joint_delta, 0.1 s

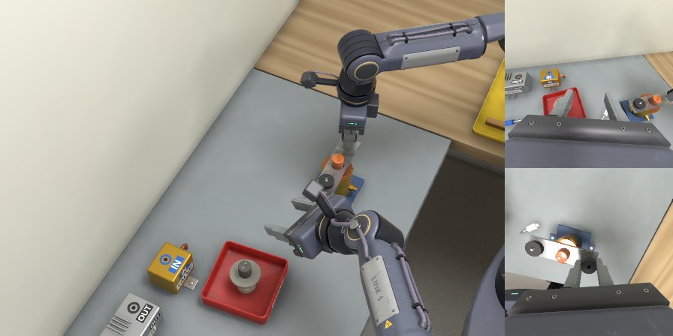R joints 48 37 74 88 -54 91 -161, 474 -288 128, 1 0 -100, 17 -98 0, 27. L joints 9 34 57 106 -92 42 -113, 533 -36 188, 71 -36 -60, -45 -89 0, 60. Torso joints 440. Camera 348 629 1291, 20 -55 -81, -95 -30 -3

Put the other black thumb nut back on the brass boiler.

R500501499501499498501473
